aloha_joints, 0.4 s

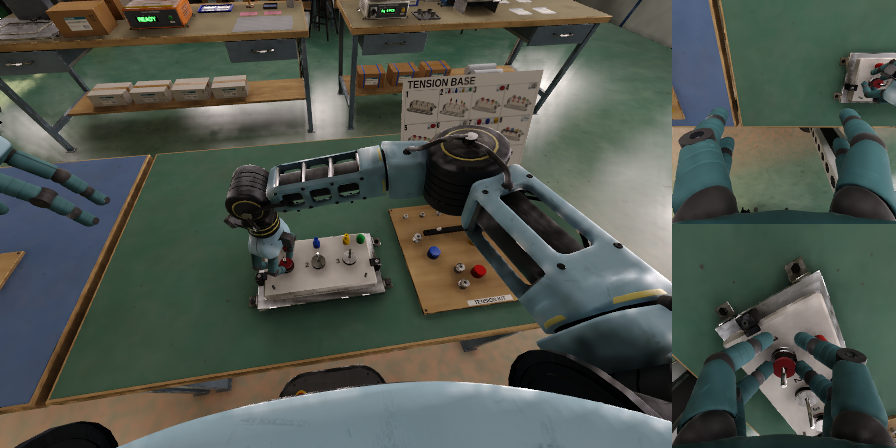R joints 87 0 -101 85 -92 79 -68, 397 90 66, 0 0 -100, 89 -45 0, 21, tips 19 -19 131, 19 18 131, -19 19 131, -19 -19 131. L joints 107 80 -77 113 -75 116 -53, 378 362 310, 0 0 -100, 0 -100 0, 112, tips 19 66 131, 19 -66 131, -19 -66 131, -19 66 131. Torso joints 687. Base. Camera 125 -7 568, 57 -8 -82, -13 -99 0
[1.861, 1.389, -1.346, 1.965, -1.309, 2.016, -0.929, 1.00, 0.019, 0.066, 0.131, 0.019, -0.066, 0.131, -0.019, -0.066, 0.131, -0.019, 0.066, 0.131, 1.515, -0.003, -1.758, 1.477, -1.609, 1.375, -1.187, 0.19, 0.019, -0.019, 0.131, 0.019, 0.018, 0.131, -0.019, 0.019, 0.131, -0.019, -0.019, 0.131, 0.687, 0.000, 0.000, 0.000]

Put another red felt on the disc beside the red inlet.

[1.861, 1.389, -1.346, 1.965, -1.309, 2.016, -0.929, 1.00, 0.019, 0.066, 0.131, 0.019, -0.066, 0.131, -0.019, -0.066, 0.131, -0.019, 0.066, 0.131, 1.520, -0.002, -1.753, 1.481, -1.605, 1.380, -1.185, 0.30, 0.019, -0.025, 0.131, 0.019, 0.025, 0.131, -0.019, 0.020, 0.129, -0.019, -0.019, 0.129, 0.687, 0.000, 0.000, 0.000]
